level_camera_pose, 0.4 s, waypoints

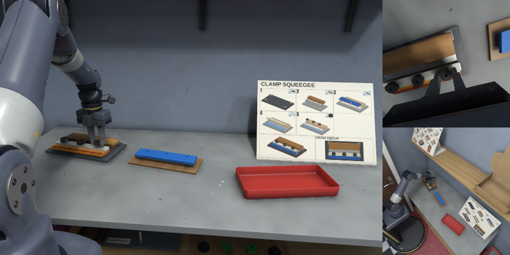R -340 397 822, 1 100 0, 96 -1 -27, 28. Base. Camera 458, 0 38 92, 100 -1 0
R415599455501600500596499473028 B500500500

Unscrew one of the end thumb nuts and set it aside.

R415596456500600500591500459024
